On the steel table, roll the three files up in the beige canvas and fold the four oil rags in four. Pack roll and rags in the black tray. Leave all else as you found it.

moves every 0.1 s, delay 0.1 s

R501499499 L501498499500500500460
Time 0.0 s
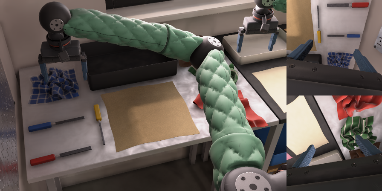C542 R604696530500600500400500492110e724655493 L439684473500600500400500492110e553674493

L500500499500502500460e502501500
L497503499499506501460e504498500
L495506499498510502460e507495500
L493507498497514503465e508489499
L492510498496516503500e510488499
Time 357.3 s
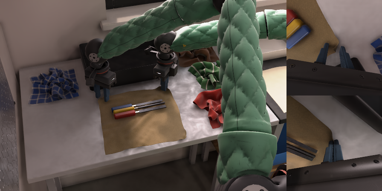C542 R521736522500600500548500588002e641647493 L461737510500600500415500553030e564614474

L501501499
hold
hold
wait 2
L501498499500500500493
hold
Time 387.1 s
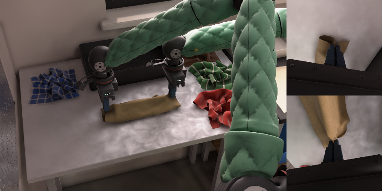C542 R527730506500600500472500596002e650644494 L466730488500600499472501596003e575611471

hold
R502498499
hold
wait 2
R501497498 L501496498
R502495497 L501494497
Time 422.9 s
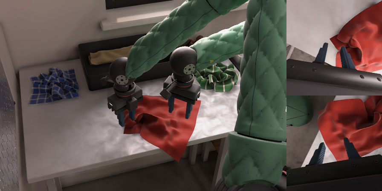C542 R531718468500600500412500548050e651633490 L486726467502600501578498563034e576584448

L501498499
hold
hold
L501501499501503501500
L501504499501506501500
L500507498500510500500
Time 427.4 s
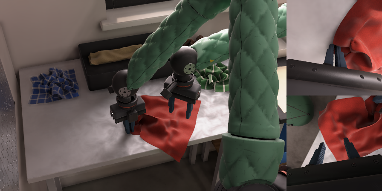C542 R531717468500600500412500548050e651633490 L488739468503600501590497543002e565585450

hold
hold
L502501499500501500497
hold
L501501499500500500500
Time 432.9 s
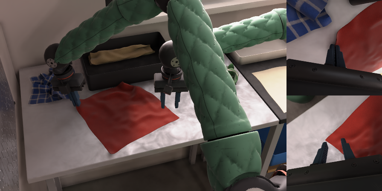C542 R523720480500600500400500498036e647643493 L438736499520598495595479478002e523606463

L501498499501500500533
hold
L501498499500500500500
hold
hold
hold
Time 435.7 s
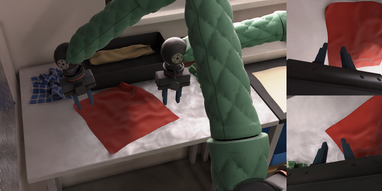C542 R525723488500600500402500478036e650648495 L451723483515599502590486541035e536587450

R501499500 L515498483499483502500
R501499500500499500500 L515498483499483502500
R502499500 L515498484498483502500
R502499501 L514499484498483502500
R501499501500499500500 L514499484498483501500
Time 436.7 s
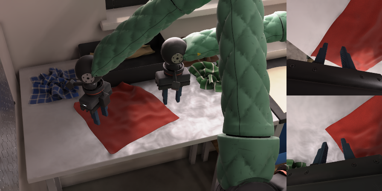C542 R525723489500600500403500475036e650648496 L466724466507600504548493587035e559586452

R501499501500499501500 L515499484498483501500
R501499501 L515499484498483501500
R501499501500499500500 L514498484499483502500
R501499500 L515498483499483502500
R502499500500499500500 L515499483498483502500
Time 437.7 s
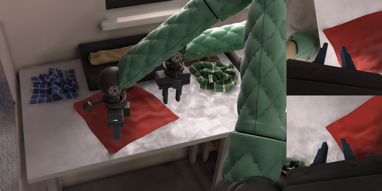C542 R526724491500600500404500472036e650650496 L479724451500600501491499600035e580592456

L503499497500498500500
hold
hold
L501498499
R502499498501501500497 L500499498500501500497
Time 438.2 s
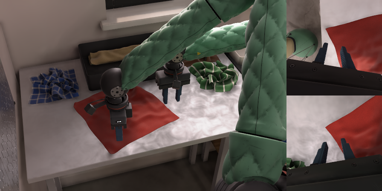C542 R526724491500600500404500472036e650650496 L480724450500600500488500599035e581593456

R503502497501504501500 L499501496500503500497
R504504495500509501500e501502501 L496504494500505500500
R505507493499512501500 L494507493501507501500
R505508492500514501500 L494508492501507501500
R507510492500515501500 L494509492501508500500
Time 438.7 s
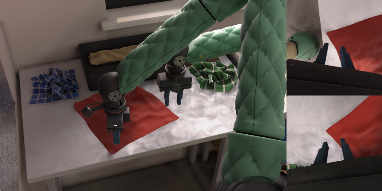C542 R527727489499600500401499489033e652649496 L477727447500600501498499600032e574591456

R507508492500515501500 L494508492501508500500
R507509492500515501500 L493509492501508500500
R506511493500513501500 L494510493501507500500
R504513495500509501500 L496512495501505501500
R503513497500506500500 L498512497500503501500
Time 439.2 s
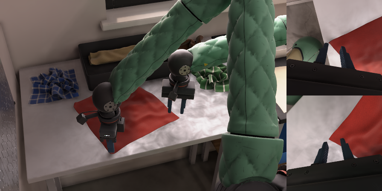C542 R530734485497600501401497513033e653649497 L474734444500600503511497599032e563589455

R502509499 L500509498
R501506499 L501505499
hold
L501499499
hold
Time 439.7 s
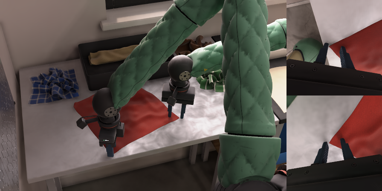C542 R530737485498600501401498515033e653651497 L474737444500600502512498599032e560591457

hold
R501502499 L501502499
R501504499500500501500 L501505499501500500500e490505504
R501503499
L501500499
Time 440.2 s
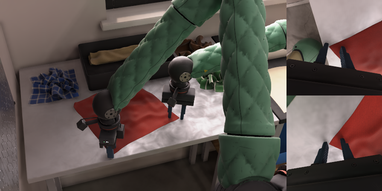C542 R530739485497600501401497515033e653652497 L473739444500600503512497599032e558590456

hold
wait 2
R501500499
L501500499
R501501499 L501501499
L501502499
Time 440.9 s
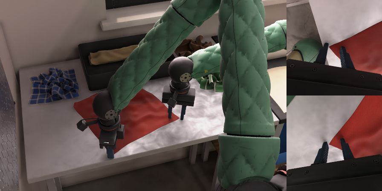C542 R530739485497600501401497515033e653652497 L474739444500600503512497599032e558590456

hold
L501501499
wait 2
R500501499500500500493 L501501500499500500493
R499501499 L501501501
R498501499 L501501502
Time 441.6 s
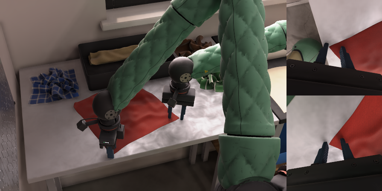C542 R530739485497600501401496515028e653652497 L474739444500600503512497599029e558591457

R498501499500500500493 L501501502500500500493
R498501500 L501501502500500500493
R498501500500500499493 L501501502500500500493
R498501500 L501500502500500500493
R498501499500500500495 L501501501500500500494
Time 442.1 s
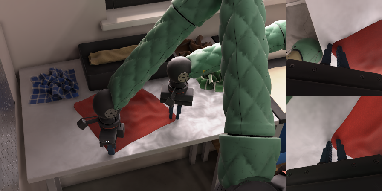C542 R528739485497600501401497515014e651653497 L474739446501600503512497599011e558591457

R498501499 L502501501500501500496
R498501499500500500497 L502501502499501500497
hold
R500501499500499500497 L501501500500500500497
hold
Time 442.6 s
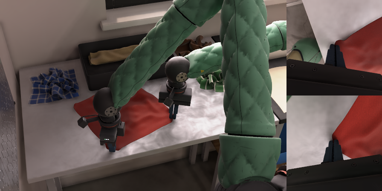C542 R527739485497600500401497515002e651653497 L474739447501600503513497599002e559591457

R501501499500500500500
hold
hold
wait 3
R498491498500502499500 L498490500499498501500
R495478497500503499500 L495478502499497501500
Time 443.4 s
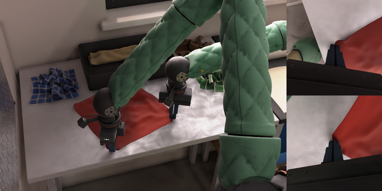C542 R527738485497600500401497516002e650653497 L474738447500600503512497599002e560591457

R493464496500505499500 L493464505499495500500
R492455495500507499500 L491455505499494500500
R491451494500507499500 L490451505499494501500
R491451494500508499500e488479490 L490452505499494501500e519501499
R490453493499510499500e489479489 L489453504498494500500e513500498
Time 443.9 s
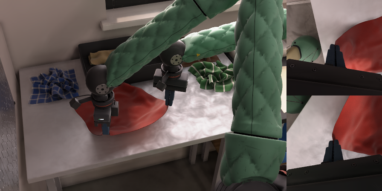C542 R522716483499600500404499527002e647641492 L468715451499600501501499600002e573589454

R490454491499512500500 L487454502498494500500
R491456489499515501500 L486456498499494500500
R493458487498517502500 L487458495500495500500
R494461485498517503500 L489461492500496500500
R494462485498517503500 L489462491500496500500e496495496
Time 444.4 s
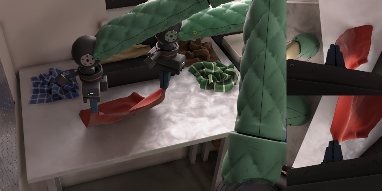C542 R517693478497600498415498553002e644628487 L461693450500600500492500600001e577586450

R494464485498517503500 L488464492500495500500e493495496
R493464485498518503500 L487464491500495500500
R493464485498518503500e497482489 L487463491500496500500
R494465484498518503500e497482489 L489464491500496500500
R494465482497517504500e498483489 L489465489500495500500
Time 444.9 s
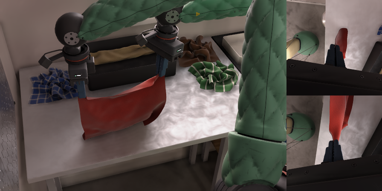C542 R512675470490599496437497577002e644617480 L454674446500600500484500599001e575581445

R494466479497517504500e498485490 L490467486500495500500
R495469474496517504500e499486490 L490469482500495500500
R496471468496517505500 L491471478500495500500
R498476461496516505500 L493476471500495500500
R501481458496513505500 L497481466500495501500e493494495
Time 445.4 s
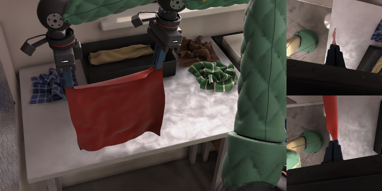C542 R509659455481598494464498593002e645605473 L448659435500600500474500597001e572577440

R505491460497509503500 L503491465e496494494
R508500466 L508500468e498497496
R508504473499501501500 L508504474499499500500e498499498
R506504482 L506503482e497500500
R504502490 L504501490e497502503
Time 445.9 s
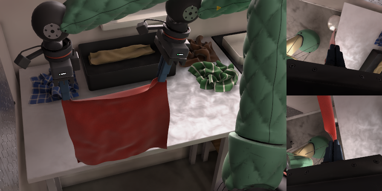C542 R512659439477597493471500596002e647600470 L450658421500600500471500596001e573573435

hold
hold
hold
hold
hold
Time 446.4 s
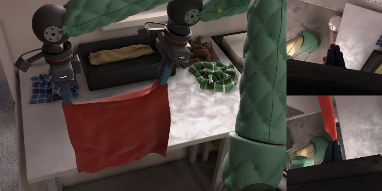C542 R512659438477597493471500596002e647600470 L451659420500600499471500596001e573574435

R502498499
hold
hold
hold
hold
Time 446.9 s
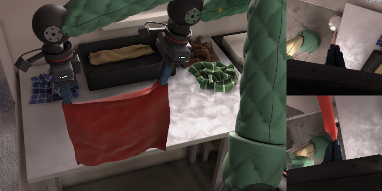C542 R512659438477597493471500596002e648600470 L451659420500600499471500596001e573574435

hold
hold
hold
hold
hold
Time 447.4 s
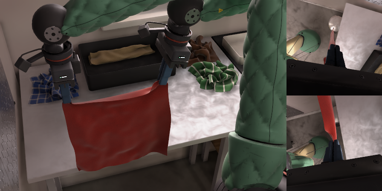C542 R512659438477597493471500596002e648600470 L451659420500600499471500596001e573574435

hold
hold
hold
hold
hold
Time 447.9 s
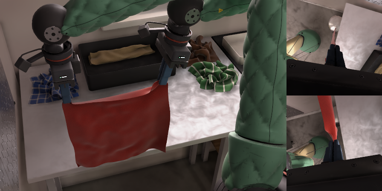C542 R512659438477597493471500596002e648600470 L451659420500600499471500596001e573574435

hold
hold
hold
hold
R501508499 L501508499
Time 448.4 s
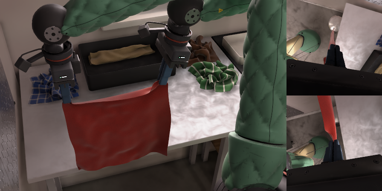C542 R512659438477597493471500596002e648600470 L451659420500600499471500596001e573574435

R501518499500500501500 L501518499
R501529500499500502500 L500529500
R501535501499501503500 L500534501e485507512
R501538502499501503500 L501538501
R500537503500500503500 L500537502
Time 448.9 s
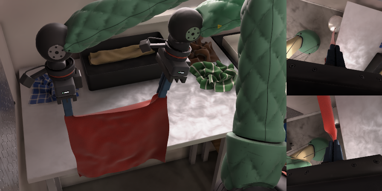C542 R512675439474596492472500596002e647606474 L450675421500600499471501596001e568576440

R499536509e494520512 L499536509
R496534516500500500500e492520511 L496533516
R494530522500500498500 L494529522
R493525527501500497500 L492525527e484516518
R493523530501500497500 L492523529
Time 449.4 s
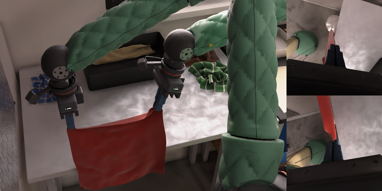C542 R509693449475596492471501596002e644615479 L447693431500600499471501596001e560582448

R492521529502500497500 L492521529
R492521530502501497500 L492520531
R492520531502501497500 L491519531
R491518533501500497500 L491518532
R491516533501500496500 L491516533e486519518
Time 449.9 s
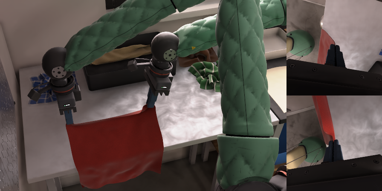C542 R504705466481598494471500596002e638625482 L442705448500600499471501596001e555591457

R491513535502500496500 L490513534
R490511535502500497500 L490511535
R490509535502500497500e481519500 L490510535
R491509536502501497500e480518499 L490508536
R490507536501501497500 L489506537
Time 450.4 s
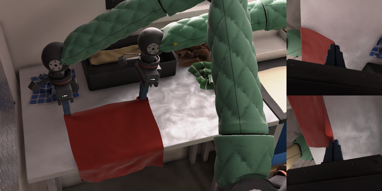C542 R498712486488599496471500596002e629632483 L436712467500600499471501596001e551600464

R490505536501500498500 L490505536
R491504532501500499500 L491503532e487519513
R493502527 L493501527
R495499520501500500500 L495499520
R497499513 L497499513
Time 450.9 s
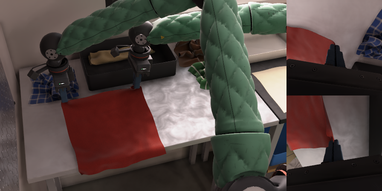C542 R493714502490599496471501596002e623639483 L431714484500600499471501596001e547606469

R499499507 L498499507
hold
L501498499
hold
hold
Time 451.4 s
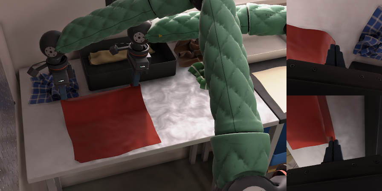C542 R493715504490599497471500596002e622640483 L431714486500600499471500596001e547607469

hold
hold
R503497493501499499500 L503497493500502500500
R505495487501497497500 L505495487500504500500
R507493481501495496500 L507493480501506500500
R509493476502493496500 L509493476501507500500
